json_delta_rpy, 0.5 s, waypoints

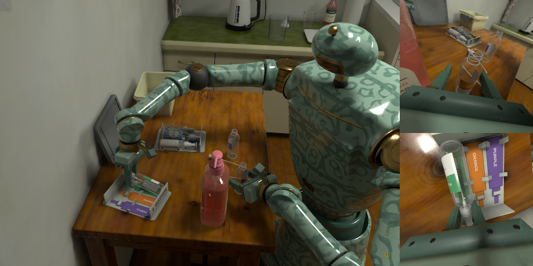R 710 -238 795, 10 9 -99, 72 68 14, 24. L 400 -73 818, 11 -93 -35, -99 -11 0, 65. Base. Camera 884 604 1618, -36 -71 -60, -90 44 1

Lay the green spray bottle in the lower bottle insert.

{"right": {"position": {"x": 0.7, "y": -0.3, "z": -5.4}, "grip": 0.18}, "left": {"position": {"x": -0.2, "y": -0.1, "z": -0.7}}, "base": {"forward": 0.0, "left": -0.1, "turn_left": 0.0}}
